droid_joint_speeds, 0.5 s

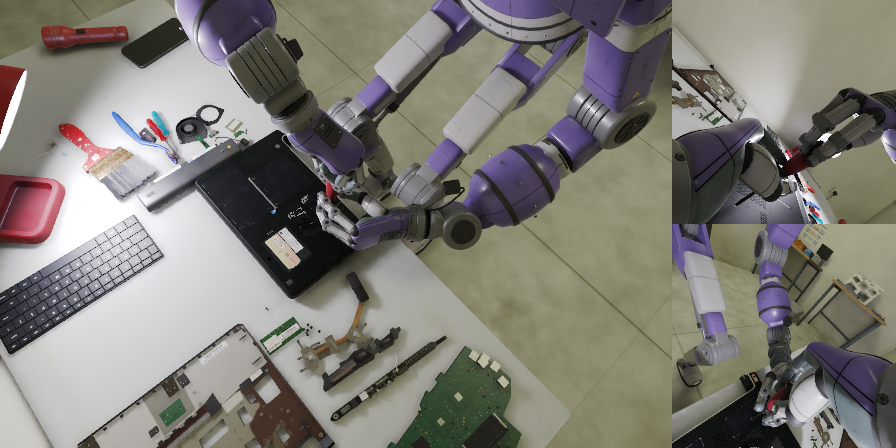R joints 90 26 -81 109 79 -63 -43, 359 64 156, 3 2 -100, -45 89 1, 12, tips 16 33 123, 24 58 125, 6 62 125, -10 37 59. L joints 10 15 -9 93 139 -41 -49, 366 63 106, 21 -98 -2, -98 -21 -5, 9, tips 16 -30 125, 21 -54 126, 4 -54 125, -10 -35 99. Torso joints 229. Base. Camera 655 340 788, -35 -30 -89, -76 65 8

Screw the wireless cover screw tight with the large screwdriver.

[-0.77, -0.03, 0.30, 0.60, -1.99, -0.45, 2.36, 1.00, 0.000, 0.000, 0.000, 0.000, 0.000, 0.000, 0.000, 0.000, 0.000, 0.000, 0.000, 0.000, 0.00, 0.00, 0.00, 0.00, 0.00, 0.00, 0.00, 0.90, 0.000, 0.000, 0.000, 0.000, 0.000, 0.000, 0.000, 0.000, 0.000, 0.000, 0.000, 0.000, 0.000, 0.000, 0.000, 0.000]
